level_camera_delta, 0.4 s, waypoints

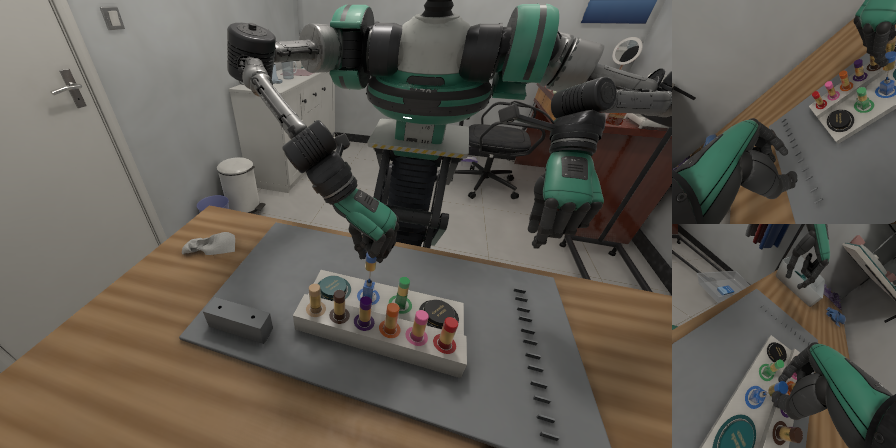R 64 367 413, 0 100 -1, 95 0 -31, 6, tips 15 32 124, 16 60 125, 7 45 63, -10 42 56, -22 42 51. L 342 321 415, 0 100 1, 31 -1 95, 15, tips 15 -26 125, 16 -68 126, 6 -43 74, -10 -40 66, -21 -39 60. Base. Camera 1292, 0 59 81, 100 0 0

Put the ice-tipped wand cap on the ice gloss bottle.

R500532500500500500494t502512497i501489497m500500500r500500500l500500500 L500500500t500500500i500500500m500500500r500500499l500500500 B500500500
